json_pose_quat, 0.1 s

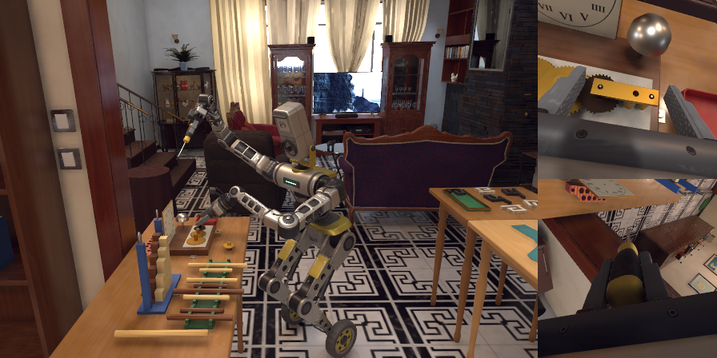R 480 -283 1234, 67 38 -64, 4 84 54, 29. L 527 -147 867, 63 -53 -57, -64 -77 1, 92. Base. Camera 1307 1345 1553, -59 -75 -29, -78 62 -2
{"right": {"position": [0.480, -0.283, 1.234], "rotation": [0.338, 0.118, 0.898, 0.255], "gripper": 0.029}, "left": {"position": [0.527, -0.147, 0.867], "rotation": [0.160, 0.834, -0.298, 0.436], "gripper": 0.092}, "base": [0.000, 0.000, 0.000]}

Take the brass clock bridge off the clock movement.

{"right": {"gripper": 0.019}, "left": {"position": [0.526, -0.147, 0.867], "rotation": [0.154, 0.836, -0.296, 0.435], "gripper": 0.052}}
